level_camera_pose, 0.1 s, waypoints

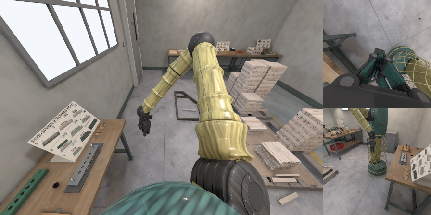R -123 710 526, -1 100 -1, 66 0 -75, 0. Base. Camera 1657, 0 64 77, 100 0 0
R469678381499600499566500425000 B500500500

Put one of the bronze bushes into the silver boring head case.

R469678381500600499566499425000 B500500389
